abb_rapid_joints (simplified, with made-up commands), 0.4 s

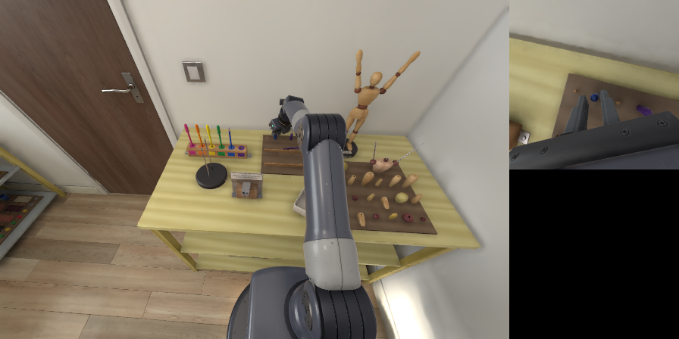R joints -5 66 39 13 53 -31, 777 103 49, 36 21 -91, 51 -86 0, 22. Torso joints 441. Base. Head 4 50. Camera 19 159 662, 64 4 -77, 7 -100 0
MoveAbsJ [-4.9,66.2,38.9,13.0,53.0,-31.4], v10, fine, tool0;
g_MoveTo 22.1;
Set_torso [441.0];
Set_base [0.0,0.0,0.0];
Set_head [4.0,49.9];

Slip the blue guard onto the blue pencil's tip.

MoveAbsJ [-5.1,67.8,38.0,13.1,52.2,-31.5], v40, fine, tool0;
Set_base [0.0,0.1,0.0];
Set_head [4.0,49.7];
